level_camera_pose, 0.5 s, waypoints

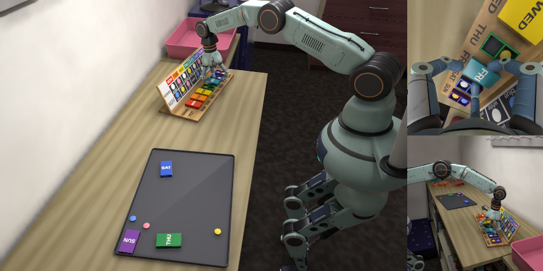R 57 709 1245, 17 98 -10, -91 20 38, 48, tips 0 -31 132, 28 16 132, -28 16 133. Base. Camera 741, 0 64 77, 100 0 0
R514677561517598490409520538048t500500500i500500500m500500500 B500500500

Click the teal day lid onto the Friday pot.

R514675561517598490409520538048i500499500
